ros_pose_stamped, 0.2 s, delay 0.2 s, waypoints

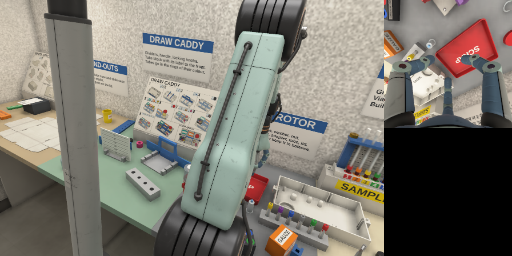R 467 7 1011, 0 -1 -100, 95 32 -1, 59, tips 0 -38 146, 32 19 146, -32 19 146. Base. Camera -231 -67 1474, 81 38 -44, 46 -88 8
pose: {position: {x: 0.4667, y: 0.0071, z: 1.0113}, orientation: {x: -0.584, y: -0.811, z: 0.004, w: 0.000}}
gripper: {position: 0.0593}
thumb: {thumb_x: 0.0000, thumb_y: -0.0379, thumb_z: 0.1464}
index: {index_x: 0.0325, index_y: 0.0189, index_z: 0.1463}
middle: {middle_x: -0.0325, middle_y: 0.0187, middle_z: 0.1463}
base: {forward: 0.0000, left: 0.0000, turn_left: 0.000}

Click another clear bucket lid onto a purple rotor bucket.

pose: {position: {x: 0.4671, y: 0.0073, z: 1.0113}, orientation: {x: -0.584, y: -0.811, z: 0.004, w: 0.000}}
gripper: {position: 0.0595}
thumb: {thumb_x: 0.0000, thumb_y: -0.0381, thumb_z: 0.1462}
index: {index_x: 0.0326, index_y: 0.0188, index_z: 0.1463}
middle: {middle_x: -0.0325, middle_y: 0.0185, middle_z: 0.1462}
base: {forward: 0.0018, left: 0.0484, turn_left: 0.000}
